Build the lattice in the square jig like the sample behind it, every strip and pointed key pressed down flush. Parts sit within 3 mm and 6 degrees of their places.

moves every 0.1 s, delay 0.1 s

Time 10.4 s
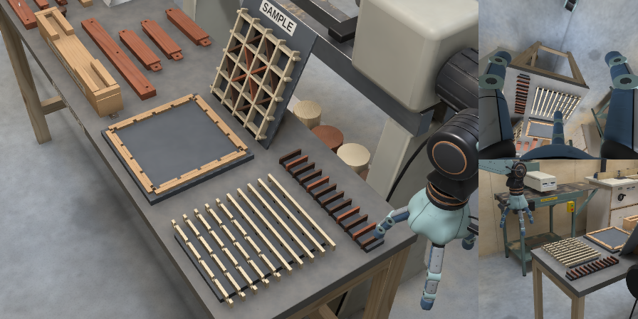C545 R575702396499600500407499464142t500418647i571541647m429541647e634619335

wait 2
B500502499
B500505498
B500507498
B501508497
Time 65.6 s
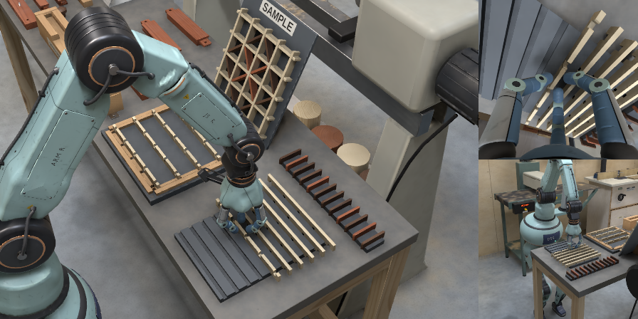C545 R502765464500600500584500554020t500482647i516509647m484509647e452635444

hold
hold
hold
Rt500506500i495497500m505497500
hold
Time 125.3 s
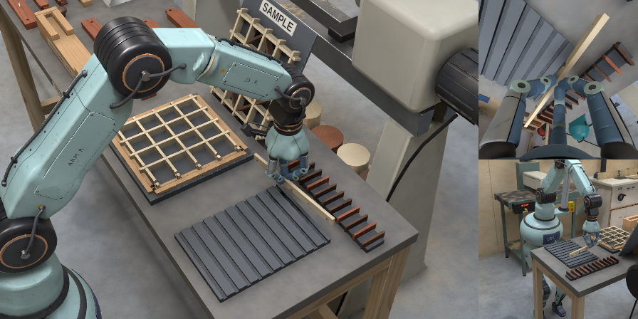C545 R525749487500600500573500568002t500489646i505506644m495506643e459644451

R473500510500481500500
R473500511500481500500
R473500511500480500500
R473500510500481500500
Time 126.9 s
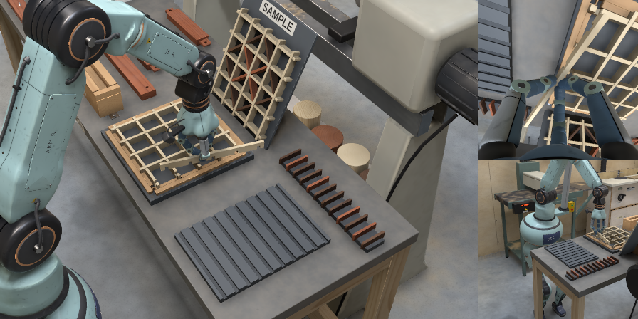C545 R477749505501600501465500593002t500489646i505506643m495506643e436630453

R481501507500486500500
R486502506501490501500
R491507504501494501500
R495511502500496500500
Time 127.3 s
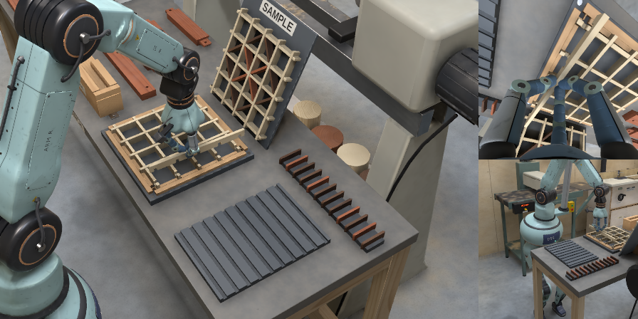C545 R469750508501600502448499585002t500489646i505506644m495506643e433629453

R498514501500498500500
R500515500
R500513500
R500508500
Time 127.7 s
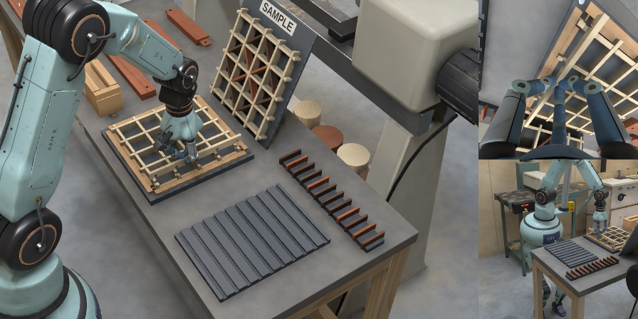C545 R468756508501600501445499584002t500489646i505506643m495506643e435631456

R500504500
hold
hold
hold
R500501500498500498500
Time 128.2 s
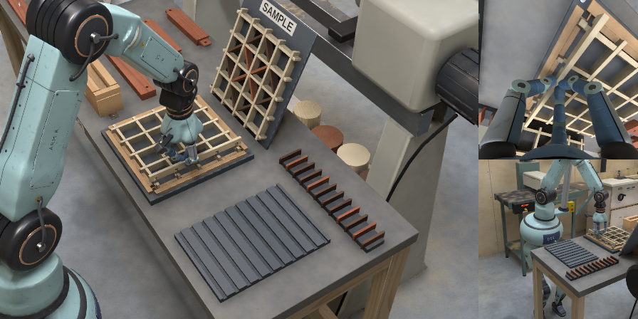C545 R468758509501600501446499584002t500489646i505506643m495506643e436632457

R500502500497500497500
R500504500
R500505500
R500505499
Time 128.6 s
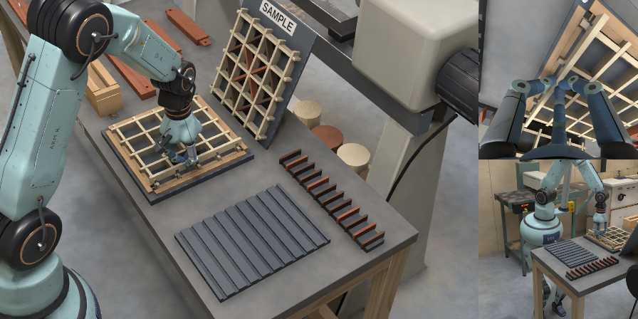C545 R469759508504600499446503584002t500489646i505506643m495506643e436633459

R500506500
R500506500
R500506500
R500505500
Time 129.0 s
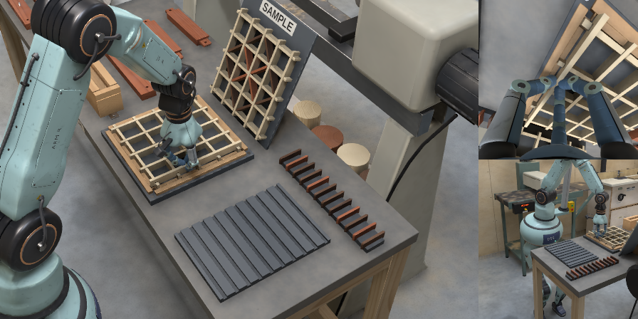C545 R469762508504600499446503584002t500489646i505506643m495506643e437634460

R500505500
R500504500
R500503500
hold
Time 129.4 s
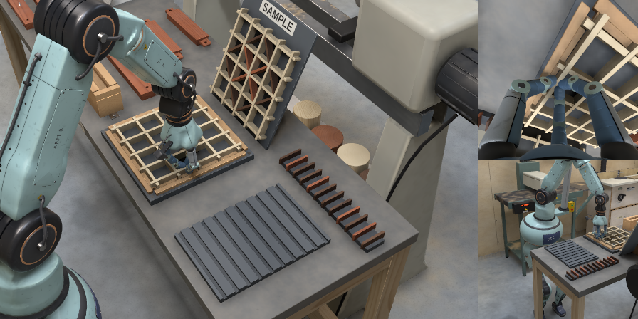C545 R469763508504600499446503584002t500489646i505506644m495506643e437635461

hold
R500500500
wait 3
Rt500516491i484489488m516489488
R500501500t500503499i497498499m503498499
Rt500498500i502501500m498501500
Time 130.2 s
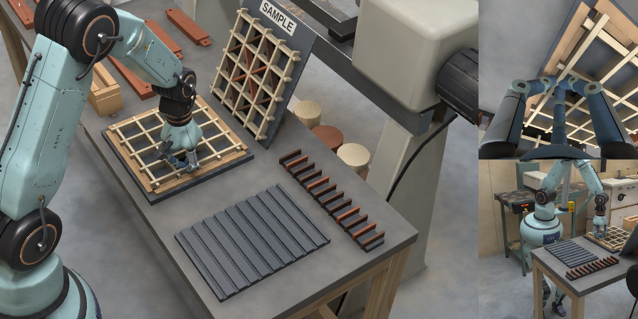C545 R469763508504600499446503584002t500489646i505506644m495506644e437635461

Rt500496500i504501500m496501500
Rt500496500i504501499m496501499
hold
Rt500497500
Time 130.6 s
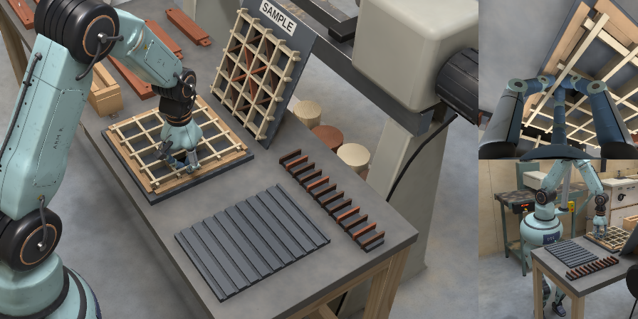C545 R469764508504600499446503584009t500486645i509508644m491508644e437635461

hold
Ri499500500m501500500
Rt500498501
R500499500t500498501
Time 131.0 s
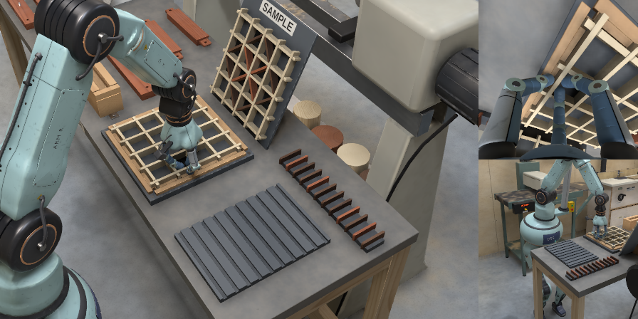C545 R469764508504600499446503584012t500484645i510509644m490508644e438635461

R500496500
R501492499i501500501m499500501
R502489499i504500502m496500502
R507488497i505500502m495501502
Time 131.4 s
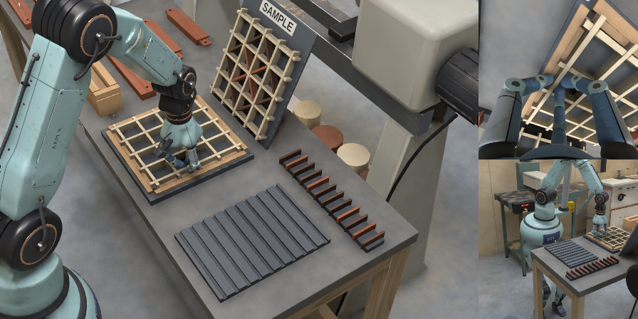C545 R469761508504600499446503584013t500483646i510509644m490509644e437634460

R516488492i505501502
R527490487m497501501
R538493482m498500501
R544497478
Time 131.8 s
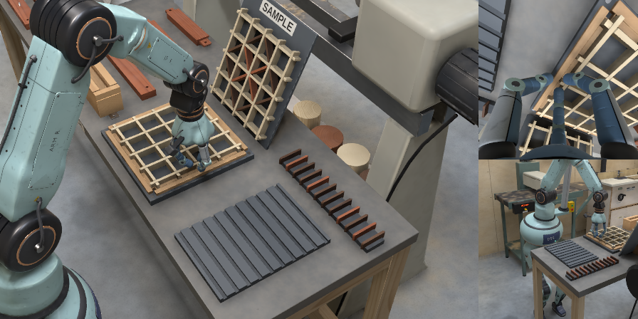C545 R478756504503600499446503584019t500482646i515509646m486509646e438632456

R548499477500500500500i501500500
R550500476
R550501476500500500500
R550500476
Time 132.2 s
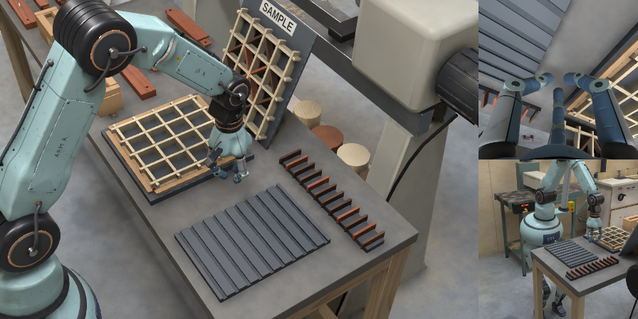C545 R499756494503600499445502584020t500482646i515509646m485509646e446635453

R551500475500500500500
R550500475
R550500475500500500500
R550500476
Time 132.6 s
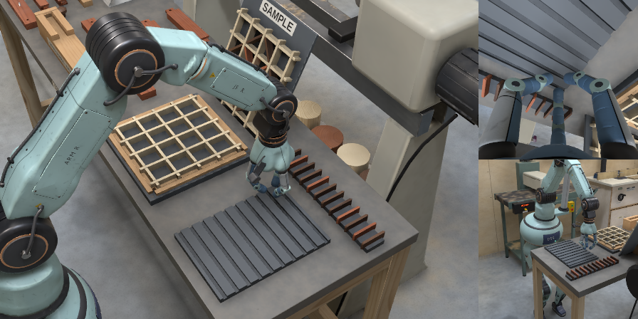C545 R522756483502600500445501584020t500482646i516509646m485509646e457641451

R551501476
R551501475500500500500
R550500475
R549500476500501500500
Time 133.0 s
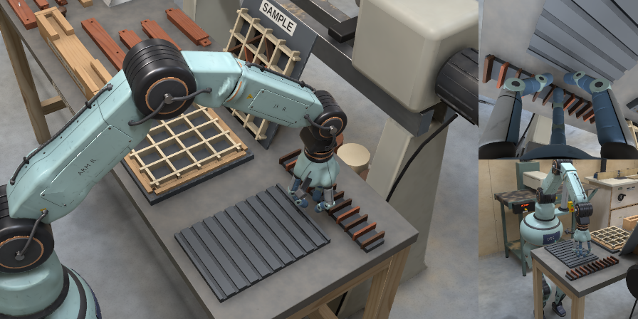C545 R547756471500600500445500584020t500482646i516509646m485509646e473655447

R548502477
R546505478
R538506481
R530507486
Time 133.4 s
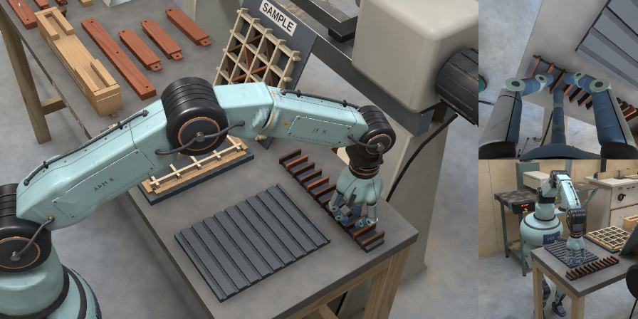C545 R565757462500600500446500584020t500482646i516509646m485509646e483668443

R520508491500500500500
R512507495
R506505497
R502503499
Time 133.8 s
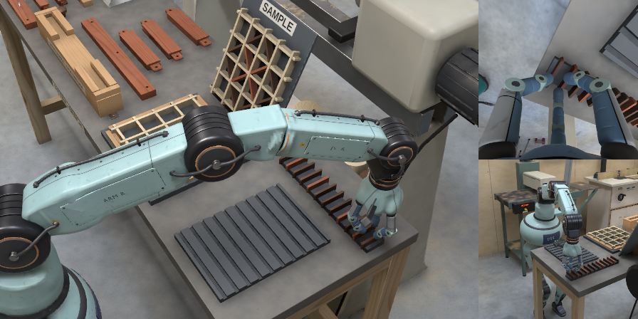C545 R573761458500600500446500584020t500482646i516509646m485509646e489682441

hold
hold
hold
R501504499
R502507499
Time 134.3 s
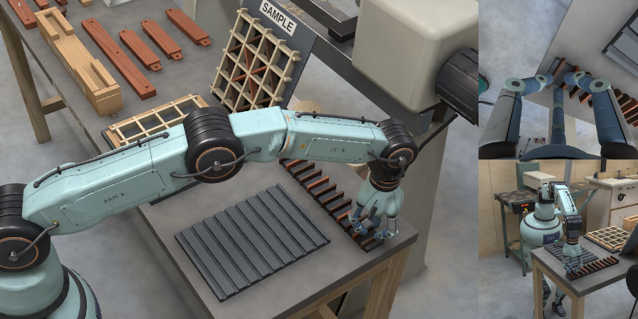C545 R573761458500600500446500584020t500482646i516509646m485509646e489682441

R502509499
R501509500
R500507500
R499505500
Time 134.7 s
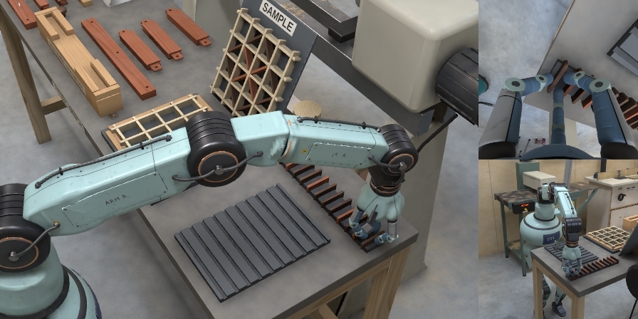C545 R573764458500600500446500584020t500482646i516509646m485509646e490684441

R499503500
R500501500
hold
hold
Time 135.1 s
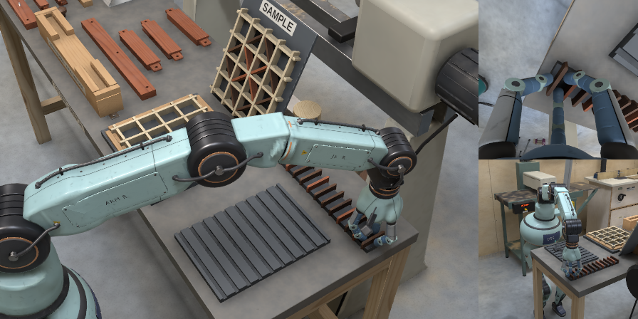C545 R573766458500600500446500584020t500482646i516509646m485509646e490684441

Rt500504500i496497500m504498500
hold
Rt500504500m504497500
Rt500504500i496498500m504497500
Rt500504500i496498500m504497500
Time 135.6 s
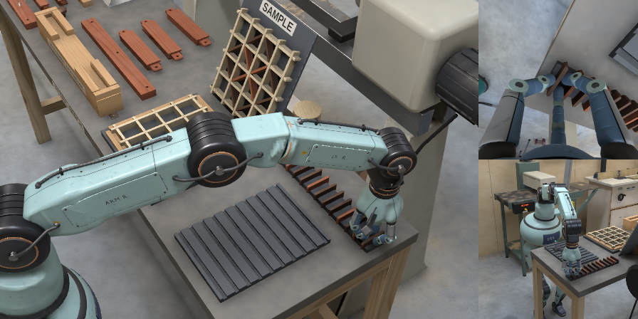C545 R573766458500600500446500584011t500486646i512507647m488507647e490684441

Rt500499500i496497500m505497500
Ri501500500m505497500
Rm505496499
Rt500507497i493496496m506496496
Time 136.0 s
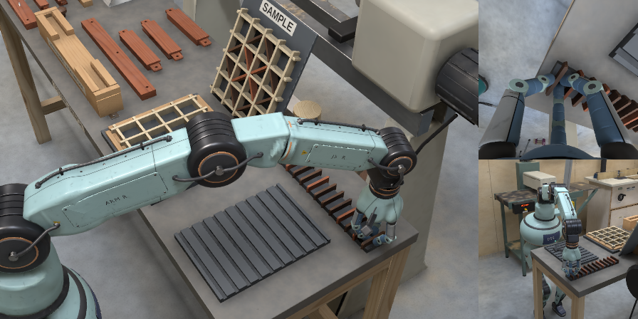C545 R573766458500600500446500584007t500485647i510506647m493505648e490684441

Rt500518492i480488487m517489487
Rt500526484i470483476m526483476
Rt500527482i470482473m529482472
R500499500t500526483i471482474
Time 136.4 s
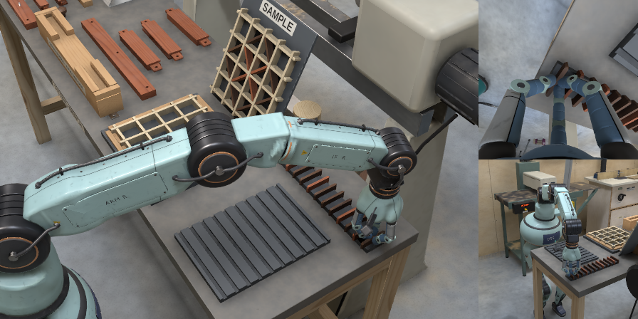C545 R573766458500600500446500584000t500488646i505504645m496504645e490684441

R500496500
R500491500t500525484
R500485500
R498480501
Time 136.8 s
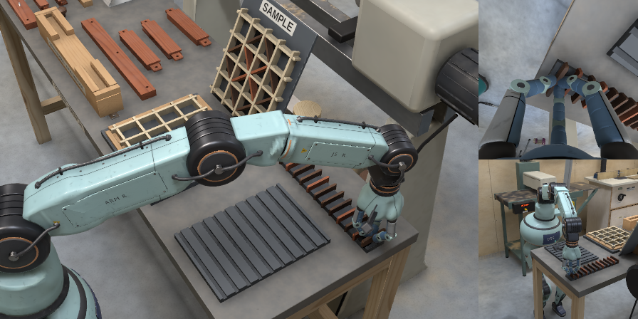C545 R573763458500600500446500584000t500488646i505504645m496504645e490684441

R494479505500501500500
R488483511500503500500
R480488518500504500500
R471494524500505500500
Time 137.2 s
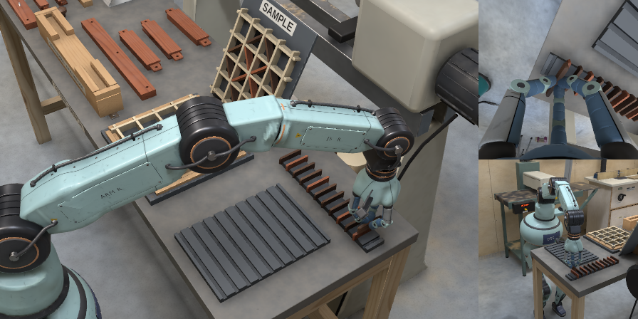C545 R568755463500600500449500586000t500488646i505504645m496504645e485673443

R464498530500506500500
R461499533500507500500
R460499534500508500500
R460500534500508500500
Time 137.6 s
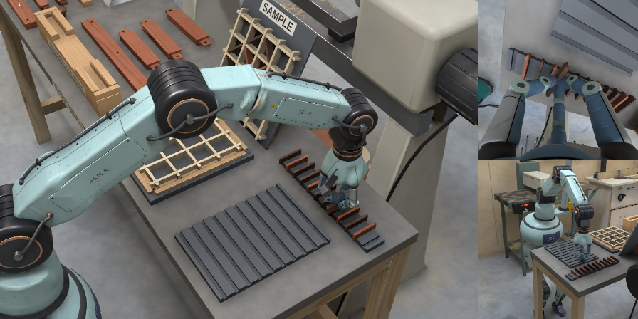C545 R553754475501600500457500590000t500488646i505504645m496504645e478662447

R460500535500508501500
R460500535500508501500
R460500534500508501500
R459500534500508501500
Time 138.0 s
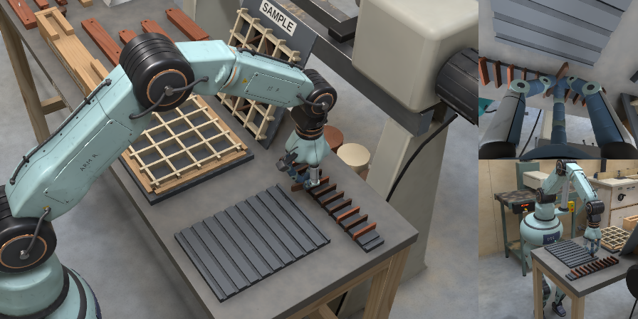C545 R535754490500600500469500595000t500488646i505504645m496504645e468653454

R459500535501507500500
R460500535501507500500
R460500534500508501500
R459500534500508501500
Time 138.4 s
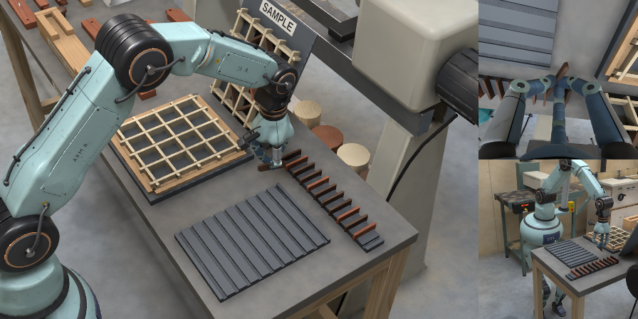C545 R517754505501600500480500598000t500488646i505504645m496504645e459647459

R459500535500508500500
R459500535500508500500
R460500534501507501500
R460500534501507501500
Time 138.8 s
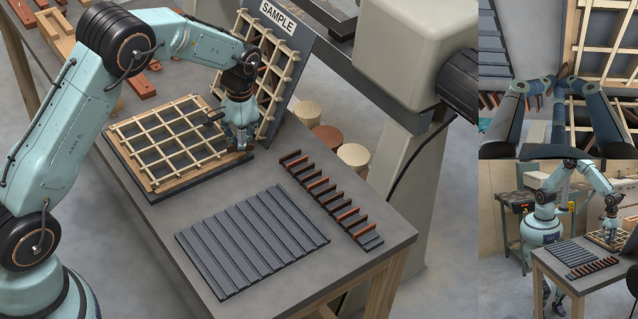C545 R497754522500600500493500600000t500488646i505504645m496504645e449645467

R460500534500508500500
R459500535500508500500
R459500535501508501500
R460500534501508501500
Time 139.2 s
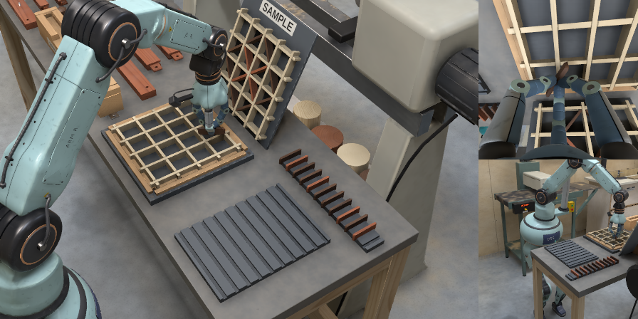C545 R481754535501600500504500600000t500488646i505504645m496504645e444645472

R461500534501507500500
R461500533500507500500
R465501529500507501500
R471502525501506501500
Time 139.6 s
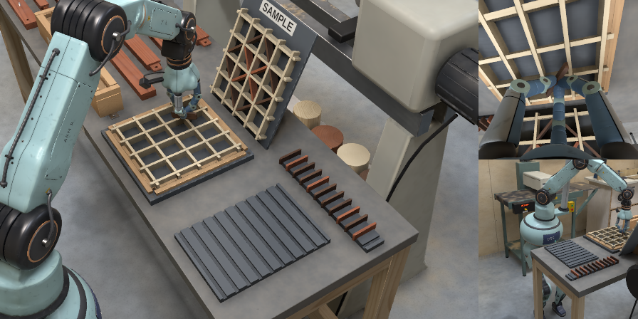C545 R463754550500600500515500599000t500488646i505504645m496504645e437647479

R479504518501504500500
R486505512500502500500
R492506506
R497506502501501500500
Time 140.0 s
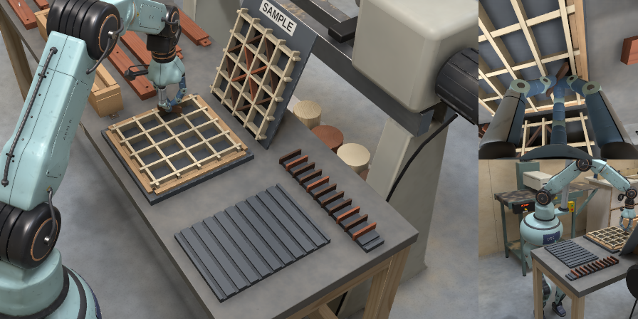C545 R455756557500600500521500598000t500488646i505504645m496504645e433650484

R500504501
R500502500
hold
hold
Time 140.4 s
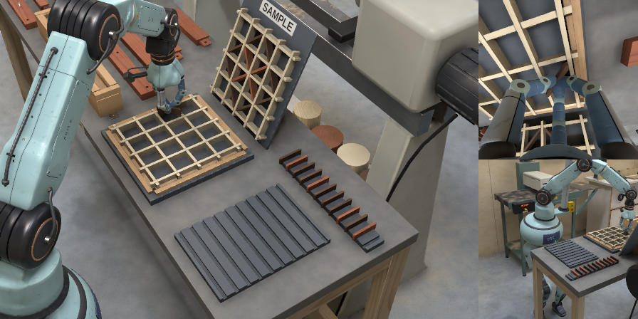C545 R454758557500600501521499598000t500488646i505504645m496504645e433651485

hold
R501501500499499501500
R501502500498499503500
R500503500
R500504500
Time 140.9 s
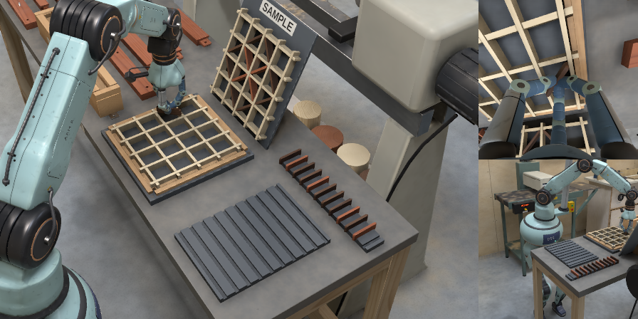C545 R454758557498600499521501598000t500488646i505504645m496504645e434652486

R500505500
R500505500
R501505500
R500505500
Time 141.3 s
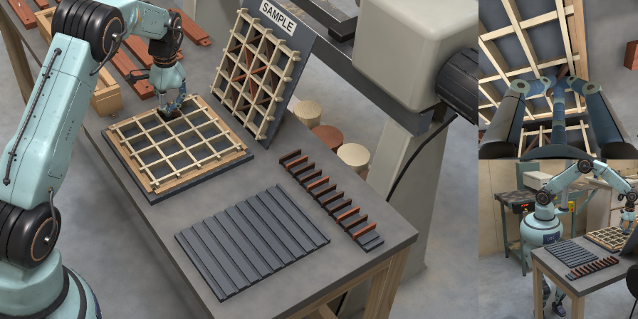C545 R454761557498600499521502598000t500488646i505504645m496504645e434654487

R500505500
R500506500
R500505500
R500504500
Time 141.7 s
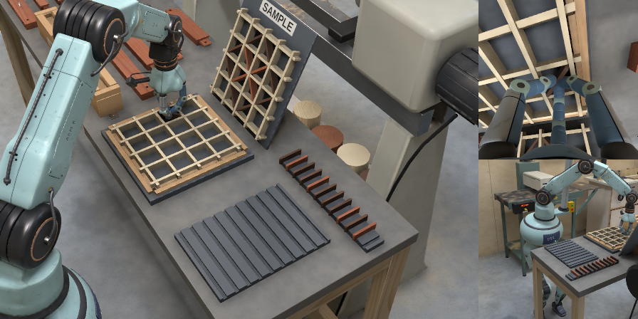C545 R454763557498600499521502598000t500488646i505504645m496504645e434654487

R500503500
hold
hold
Rt500513493i484490489m516490488
Rt500499500i499500500m501500500
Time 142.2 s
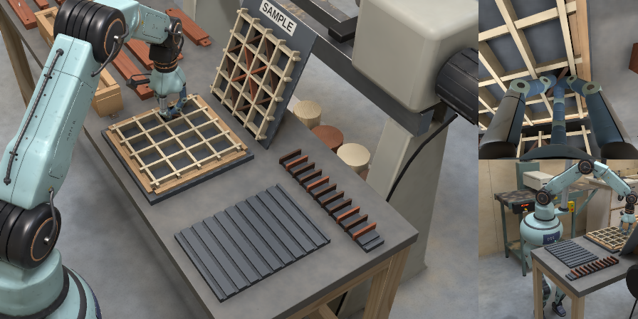C545 R454764557498600499521501598000t500488646i505504645m496504645e434655488

Rt500498500i502501500m498501500
Rt500497500i503502500m497502500
Rt500495500i507504500m492504500
Rt500494500i508504501m490505501
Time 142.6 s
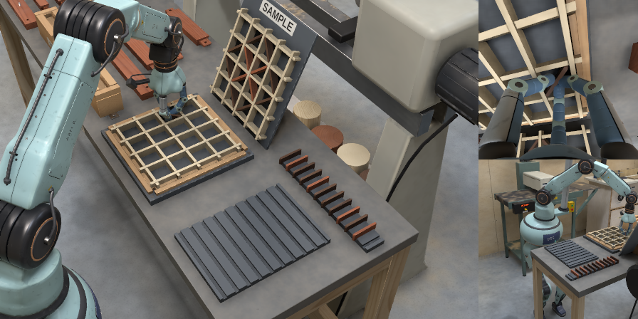C545 R454763557498600499521501598005t500485646i507505645m494505646e434655488

Rt500497500i510504502m488505501
Rt500501500i511505503m487505503
Rt500502500i511505503m487505503
R500502501t500501500i511505504m487506504
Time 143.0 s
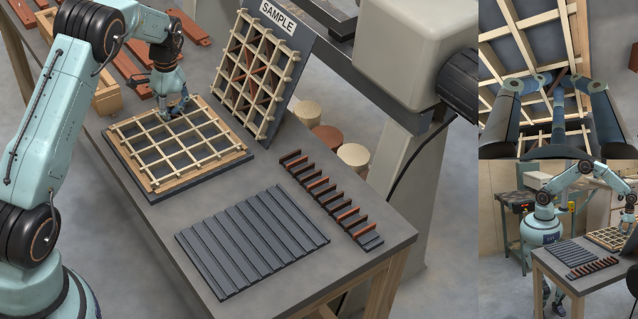C545 R454763557498600499521501598013t500481646i511507644m490507643e434654487

R500500501i511506505m487506505
R500498501i511506505m487506505
R501495501m488507505
R503491499500499500500i509506503
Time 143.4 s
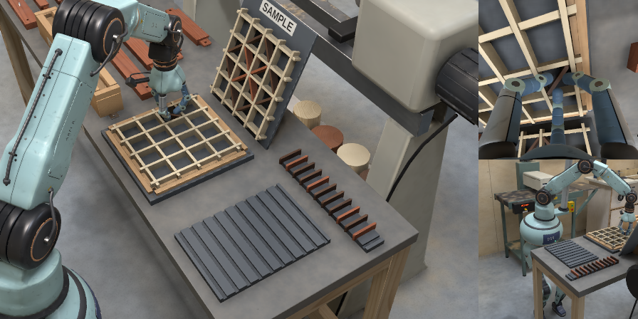C545 R454762557498600499521501598019t500482646i516508646m484508645e434654487

R508488495500498500500i508505503m492506504
R515487487500497500500i499500500
R523490479500495500500i494497498m505498499
R531494472500494500500i493497498m509496497
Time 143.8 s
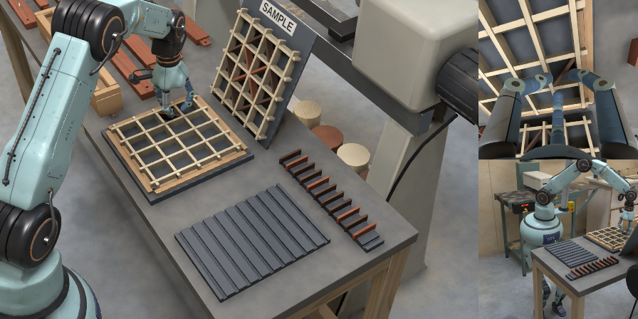C545 R458757554498600499518501598033t500482646i523513649m475514650e435651484

R536498467499493500500m508496497
R539499465499492500500i497499499
R540500464500492500500
R541500464500492499500i499499500m501499500
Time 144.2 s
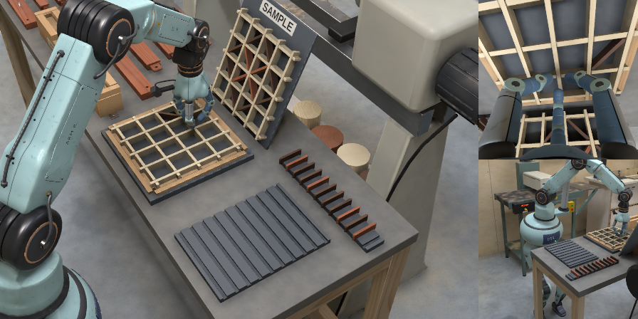C545 R473756541498600499507501600022t500482646i517510647m483510647e441647476

R541500464500492499500
R541500464500492500500
R541500465500492500500
R541500465499492499500
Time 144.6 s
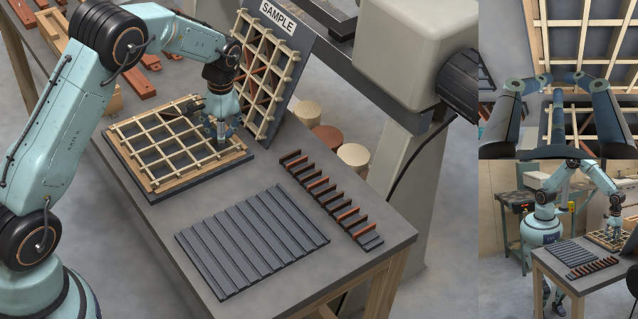C545 R494756523498600500493500600021t500482646i516509647m484509647e450645467

R541500465499492499500
R541500466500492499500
R542500466500492499500
R542500465500492500500
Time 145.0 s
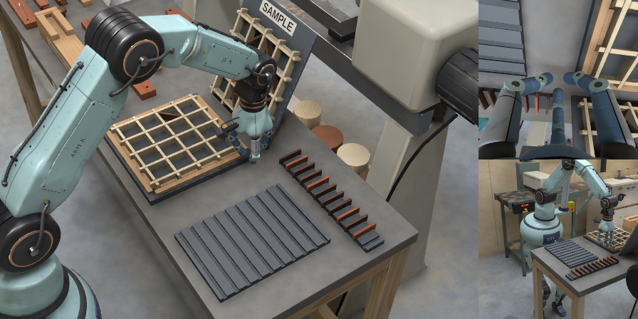C545 R510756510499600499482500598020t500482646i516509647m484509647e455646462

R542500465500492500500
R542500466500491499500
R543500467500491499500
R542501467500492499500
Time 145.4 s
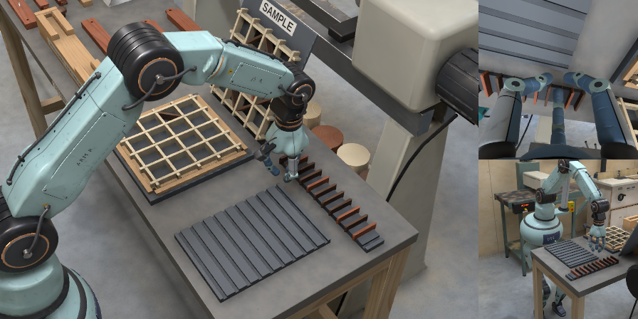C545 R529756494499600500469500595020t500482646i516509647m484509647e464651456

R543501466500492499500
R543500467500492499500
R543501467500492499500
R541502469500493500500
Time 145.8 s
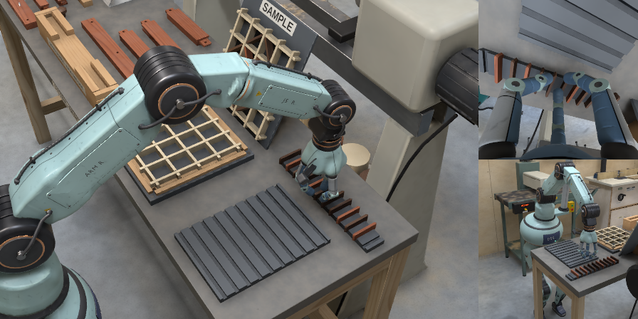C545 R548756480500600500458500591020t500482646i516509647m484509647e474659450

R538504472500493500500
R532507476500494499500
R524508483500496499500
R516508488500497499500
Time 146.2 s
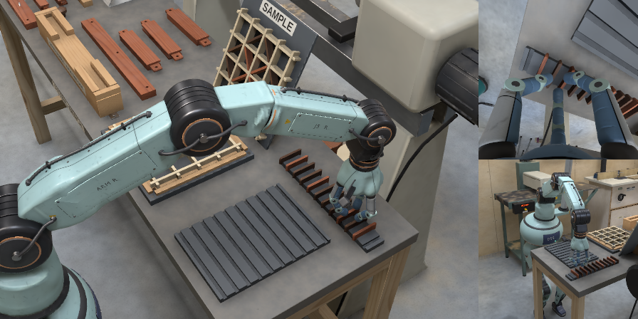C545 R565757467499600500448499586020t500482646i516509647m484509647e484672445

R509507494
R504505498
R501503500
R500501500
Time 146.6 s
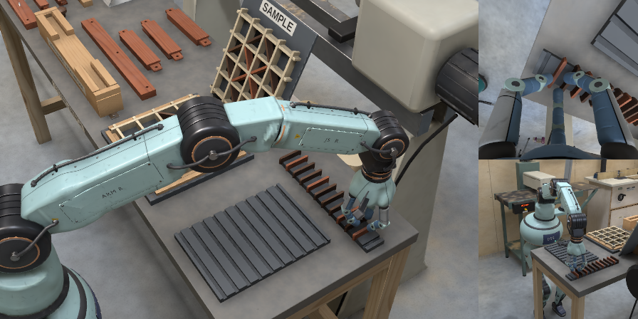C545 R570761464500600500446500584020t500482646i516509647m484509647e487678443

hold
hold
R500503500
R500507500499499500500
